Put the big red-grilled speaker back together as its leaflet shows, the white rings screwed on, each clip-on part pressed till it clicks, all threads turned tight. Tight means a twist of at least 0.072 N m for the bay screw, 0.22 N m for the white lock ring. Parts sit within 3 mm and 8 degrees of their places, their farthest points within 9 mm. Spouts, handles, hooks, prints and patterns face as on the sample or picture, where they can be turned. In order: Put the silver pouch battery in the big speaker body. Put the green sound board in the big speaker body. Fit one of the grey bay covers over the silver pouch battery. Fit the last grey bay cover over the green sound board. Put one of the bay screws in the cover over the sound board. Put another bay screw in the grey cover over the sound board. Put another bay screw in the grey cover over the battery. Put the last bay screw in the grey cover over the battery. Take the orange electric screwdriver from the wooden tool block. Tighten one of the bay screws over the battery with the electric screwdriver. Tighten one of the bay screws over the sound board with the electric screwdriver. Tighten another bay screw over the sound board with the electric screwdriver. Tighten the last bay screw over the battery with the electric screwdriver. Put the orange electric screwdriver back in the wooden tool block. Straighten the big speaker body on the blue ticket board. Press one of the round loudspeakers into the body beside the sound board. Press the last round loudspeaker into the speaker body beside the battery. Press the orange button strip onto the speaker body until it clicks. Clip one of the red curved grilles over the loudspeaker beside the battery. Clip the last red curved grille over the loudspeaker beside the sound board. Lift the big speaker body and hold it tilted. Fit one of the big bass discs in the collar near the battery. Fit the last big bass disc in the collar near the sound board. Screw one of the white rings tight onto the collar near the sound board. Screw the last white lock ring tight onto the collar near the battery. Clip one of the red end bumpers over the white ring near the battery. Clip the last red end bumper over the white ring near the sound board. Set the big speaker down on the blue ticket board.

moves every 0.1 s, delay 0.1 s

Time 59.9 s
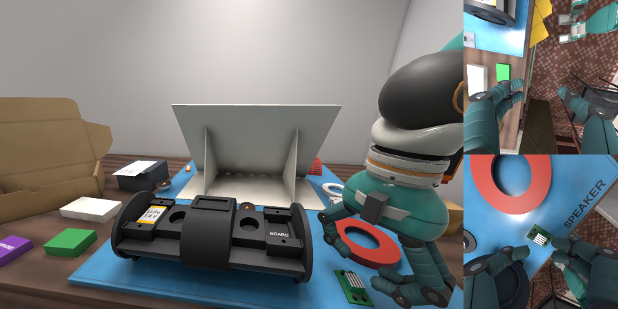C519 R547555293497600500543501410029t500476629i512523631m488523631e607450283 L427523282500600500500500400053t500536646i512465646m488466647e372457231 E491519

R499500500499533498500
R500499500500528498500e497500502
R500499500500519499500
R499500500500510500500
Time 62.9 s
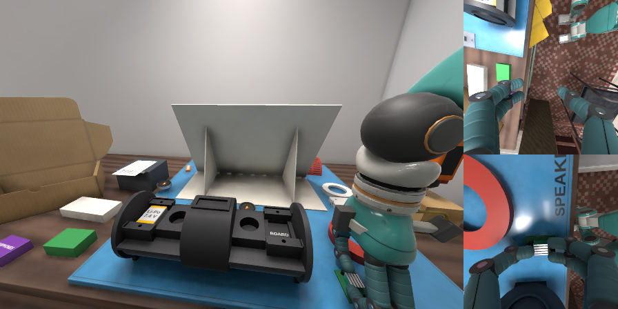C519 R547564293501600500486500401017t500482629i512516630m488516630e604457287 L427523282500600500500500400053t500536646i512465646m488466647e372457231 E491519

R500501500i500501500m500495500
Rt500501500i500499500m500501500
Rt500503499i500498499m500500499
Rt500504499i500497499m500500499
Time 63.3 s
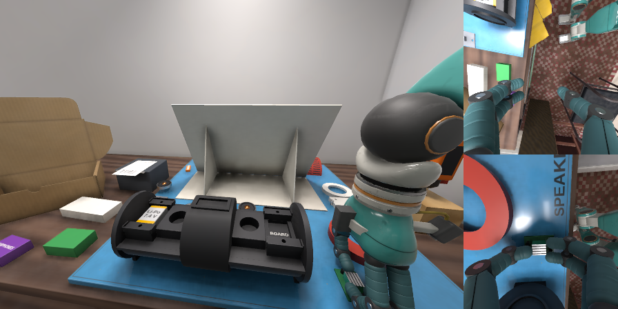C519 R547564293501600500486500401017t500481629i512515630m488515630e604457287 L427523282500600500500500400053t500536646i512465646m488466647e372457231 E491519

Rm500498499
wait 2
R500496500
R500490500
R498479501
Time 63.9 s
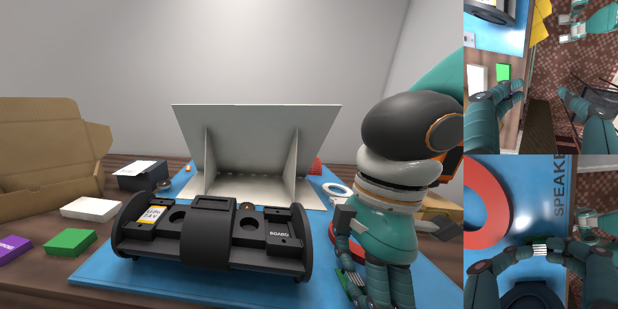C519 R547562293501600500486500401016t500481629i512515630m488514630e604456286 L427523282500600500500500400053t500536646i512465646m488466647e372457231 E491519

R495470501t500502500i500498500m500498500
R489461503500499500500
R485456505e496473495
R481453506e491472496
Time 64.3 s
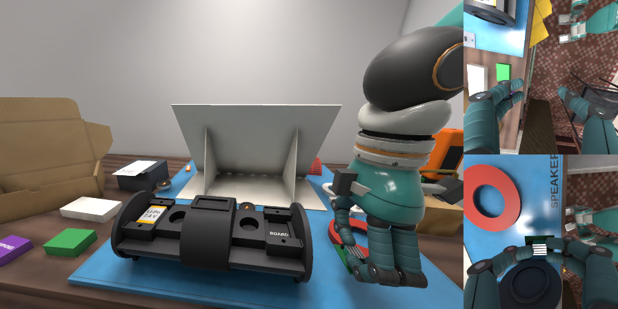C519 R543546295500600500486500401016t500481629i512515631m488514630e605447284 L427523282500600500500500400053t500536646i512465646m488466647e372457231 E491519

R478454507500499500500e490476497
R470462510e480482504
R462475513e469489512
R460493514500499500500e464499517
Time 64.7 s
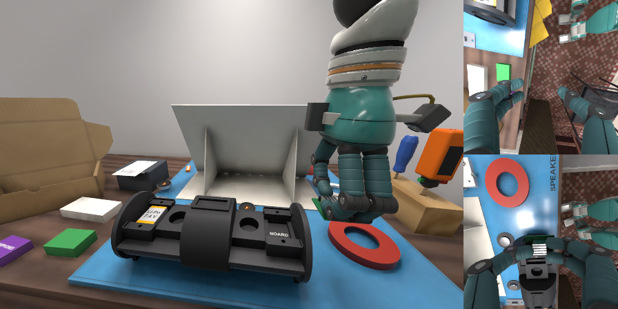C519 R530529299501600500487500401016t500481629i512515631m488514630e596439286 L427523282500600500500500400053t500536646i512465646m488466647e372457231 E491519

R464510512e466507517
R478522507e476513514
R493526503e488514509
R500522501t500503498i500497499
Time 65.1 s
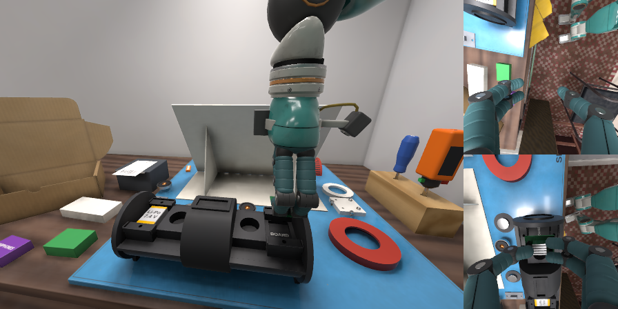C519 R520537302501600500488500401016t500481629i512515631m488514630e585443292 L427523282500600500500500400053t500536646i512465646m488466647e372457231 E491519

R500514500
R500506500
Rt500503499
hold
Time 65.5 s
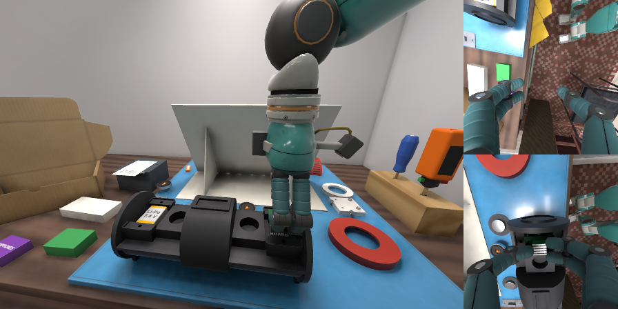C519 R520541302500600500488500401016t500482629i512515631m488514630e584445293 L427523282500600500500500400053t500536646i512465646m488466647e372457231 E491519

hold
R500503500499499500500
R500506501
R500507501
